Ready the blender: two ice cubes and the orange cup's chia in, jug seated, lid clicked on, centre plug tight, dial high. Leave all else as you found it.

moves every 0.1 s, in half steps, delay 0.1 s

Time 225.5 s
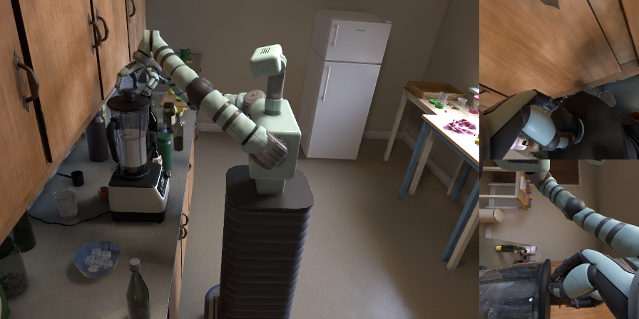C529 R414627592455564437552461424003t513531604i518547605m504547605e456660667 L402622578499600496574503568035t513484604i518437605m504436605e472606548

L503512497i499508499
Rt510494502 L505512497t500490498i499507499
L504512499t500492498i499506499m501504499
R503506497 L503510499t500493499i500505499m501503499
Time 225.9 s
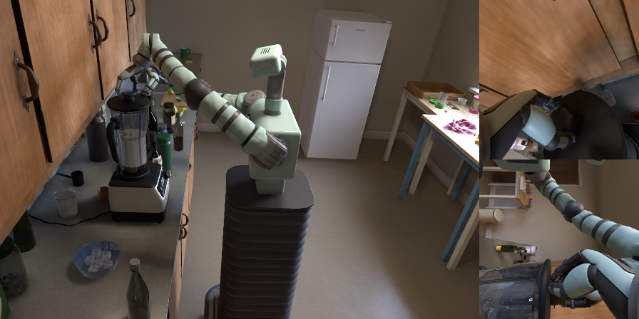C529 R414627592455564437552461424003t513532604i518547605m504547605e456660667 L402625578499600496574503568035t513484604i517437605m503436605e470607545

L503506497
R501506496 Lt500489498i500507499m500504499
Lt501486497i499509498m500505499
R501506496 Lt501485497
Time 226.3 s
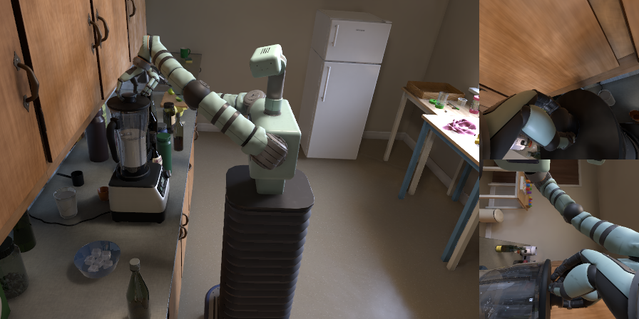C529 R414627592455564437552461424003t512532604i518547605m504547605e456660667 L402626578499600496574503568035t513484604i518437605m504436605e470607544

Rt510494501
hold
Rt509493502 Lt500487498
hold
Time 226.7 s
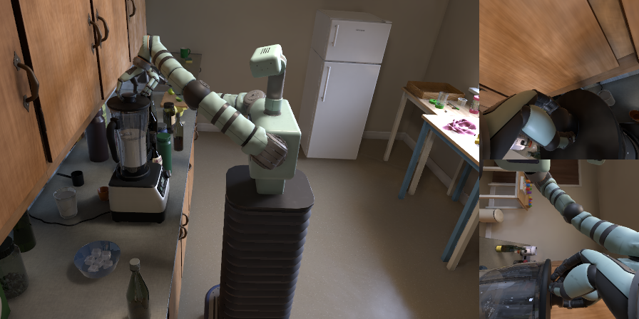C529 R414628592455564437552461424002t512532604i518547605m504547605e456660667 L402626578499600496574503568034t513483604i517437605m504436605e470607544

hold
hold
Lt500488498i500508499
Lt500489498
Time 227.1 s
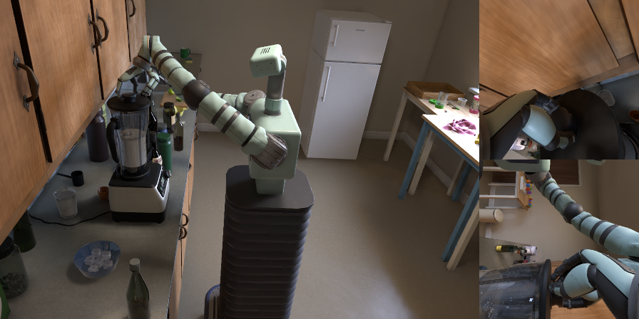C529 R414628592455564437552461424002t512532604i518547605m504547605e456660667 L402626578499600496574503568034t513483604i517437605m504436605e470607544

Rt509493502 Lt500490498i500507499
Lm500504499
Li499507499
hold
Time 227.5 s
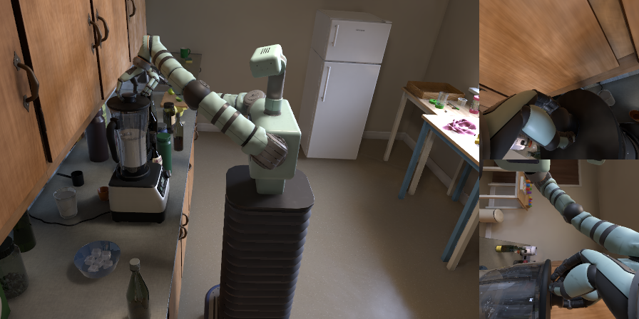C529 R414628592455564437552461424002t512532604i518547605m504547605e456660667 L402626578499600496574503568035t513483604i518437605m504436605e470607544

Lt500489498i499508499m501505499
Rt508492501 Lt500488498
hold
Lm500505499
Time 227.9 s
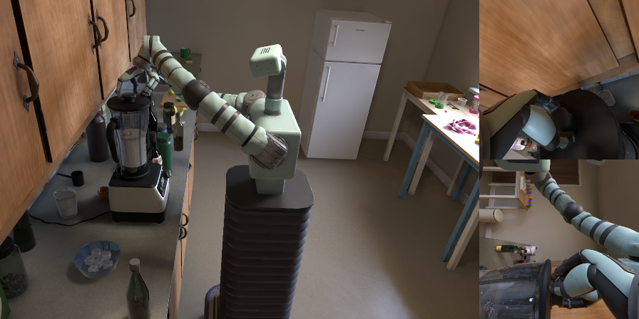C529 R414628592455564437552461424002t512532604i518547605m504547605e456660667 L402626578499600496574503568035t513483604i517437605m504436605e470607544

Lt500489498
hold
Rt508493502
hold
